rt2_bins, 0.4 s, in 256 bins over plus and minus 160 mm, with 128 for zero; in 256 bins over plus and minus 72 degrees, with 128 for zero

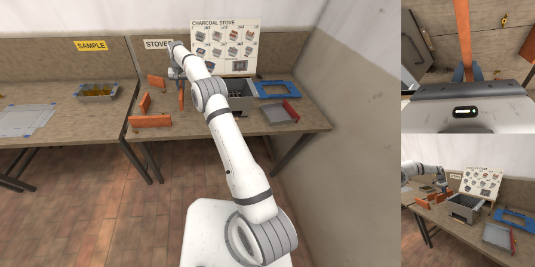R 745 347 146, 13 2 -99, -15 99 0, 20. Base. Camera 0 158 674, 62 6 -78, 10 -100 0

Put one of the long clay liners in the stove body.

0 130 100 189 130 128 113 254 128 128 128
